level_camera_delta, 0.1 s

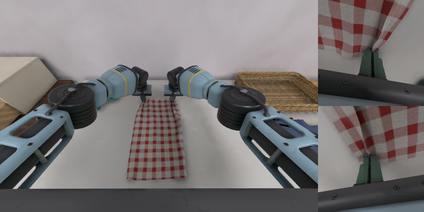R 85 528 492, 0 99 14, -100 0 0, 3. L -98 528 495, 0 99 15, -100 0 0, 2. Base. Head 0 50. Camera 543, 0 77 64, 100 0 0

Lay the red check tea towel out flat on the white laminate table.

R501502500500500500501 L499502500500500500499
